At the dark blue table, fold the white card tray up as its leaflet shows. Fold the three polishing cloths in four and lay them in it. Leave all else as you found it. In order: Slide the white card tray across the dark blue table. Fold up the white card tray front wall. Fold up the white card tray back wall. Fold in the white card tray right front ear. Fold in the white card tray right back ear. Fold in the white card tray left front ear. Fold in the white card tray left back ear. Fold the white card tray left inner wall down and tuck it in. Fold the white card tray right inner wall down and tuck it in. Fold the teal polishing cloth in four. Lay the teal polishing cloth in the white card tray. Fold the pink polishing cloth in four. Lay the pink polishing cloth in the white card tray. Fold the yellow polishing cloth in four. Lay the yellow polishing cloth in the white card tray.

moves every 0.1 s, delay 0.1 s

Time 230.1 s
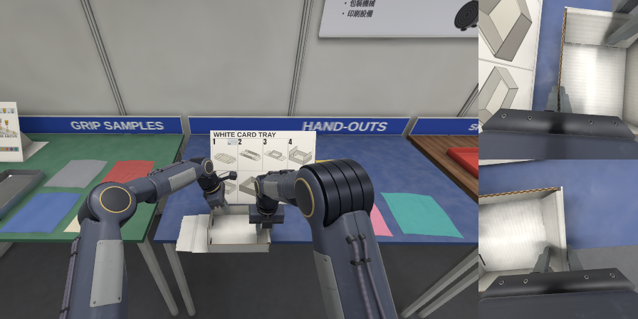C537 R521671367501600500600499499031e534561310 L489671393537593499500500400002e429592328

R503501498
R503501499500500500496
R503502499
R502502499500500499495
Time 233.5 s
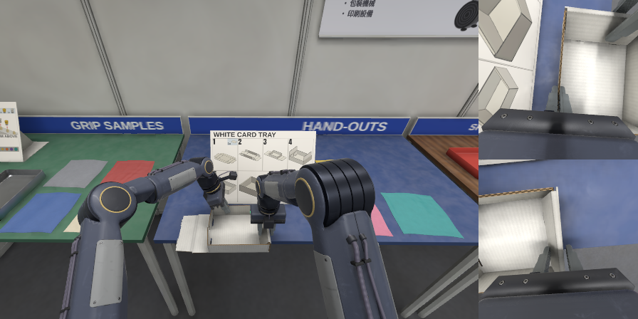C537 R523671367502600500600498499031e534560309 L489671393537593499500499400002e430592328

R500503499
R501505499
R501507499
R500507499
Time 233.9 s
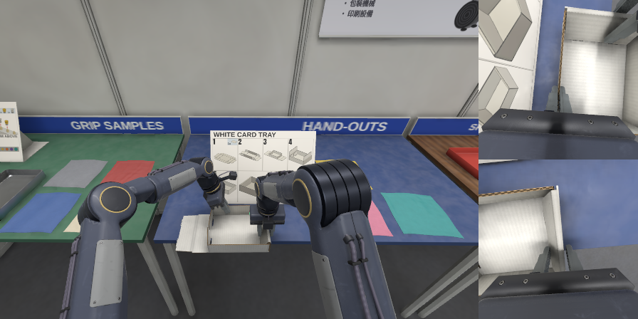C537 R523672367503600500600497498031e533561310 L489671393537593499500500400002e430592328

hold
hold
hold
R500499499500500502496
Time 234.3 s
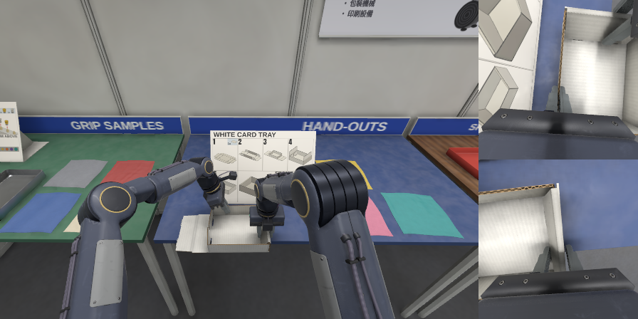C537 R523674367503600500600497499031e533562310 L489671393537593499500500400002e430592328

R499498499500500503492
R501498499
R502498499501499500488
R503498499
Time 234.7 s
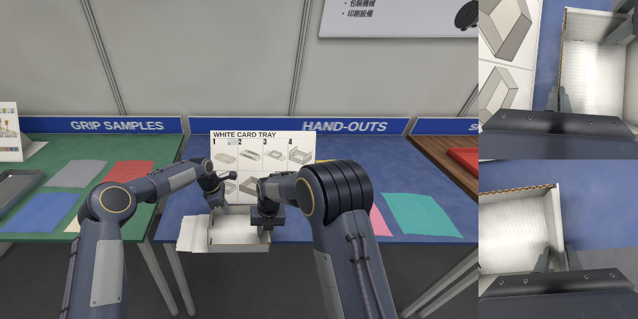C537 R523674367500600500600500499027e535562311 L489671393537593499500500400002e429592328

R503499499500500500491
R503499499
R504499499500500499491
R504499499500500499491
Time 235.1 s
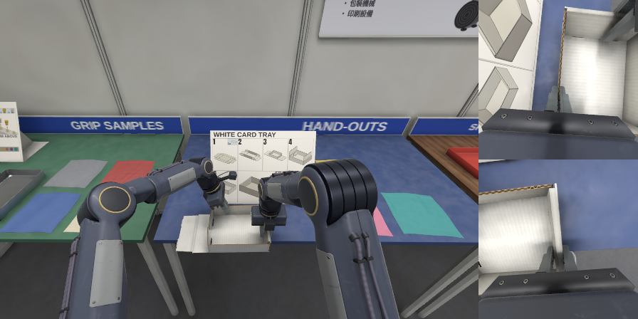C537 R523673367499600501600501499016e536561310 L489671393538593499500500400002e429592328

R503499499500501499496
R502499499
hold
R501499499500500500500
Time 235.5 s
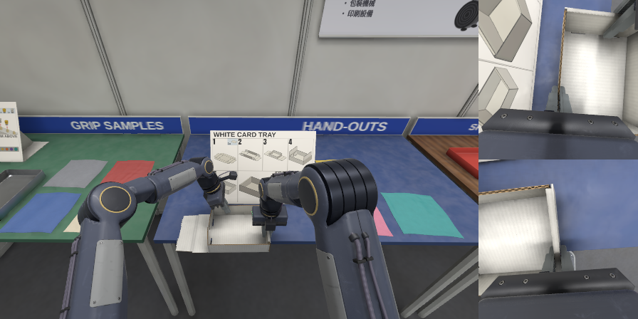C537 R524673367500600500600500499009e536561310 L489671393537593499500499400002e430592328

hold
L500499499500500500500
R500499499
hold
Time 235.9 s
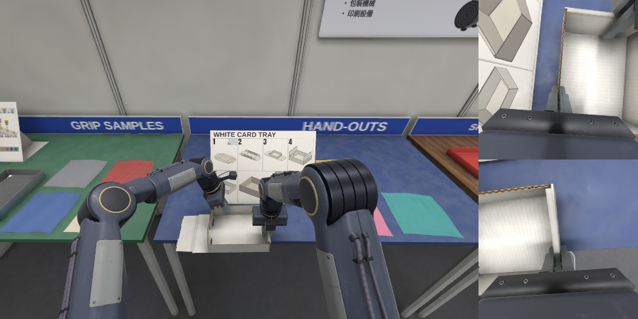C537 R524673367500600500600500499010e536561310 L489671393538593499500499400002e429592328

hold
R500499499500500500504
R500499499500500500497
hold
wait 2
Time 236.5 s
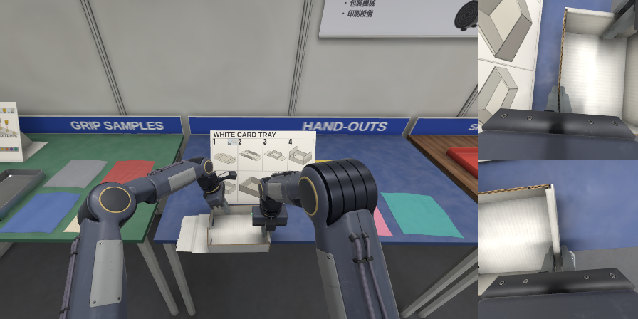C537 R524673367500600500600500499010e536561310 L489671393538593499500499400002e429592328

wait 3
R501501499
R501503499
R500504499
R500504499
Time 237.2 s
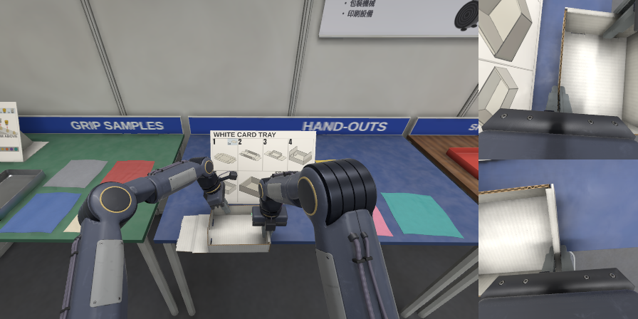C537 R524674367500600500600500499009e536561311 L489671393537593499500499400002e430592328

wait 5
R501503499
hold
hold
R500502499500500500519
R500501499
hold
hold
hold
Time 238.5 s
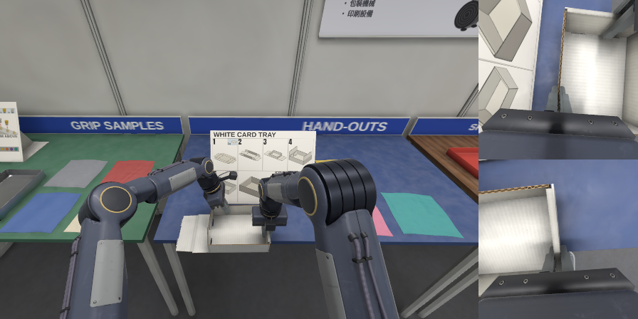C537 R524674367500600500600500500009e536561311 L489671393537593499500499400002e430592328

R500500499
R501495499
R501489499
R500483499
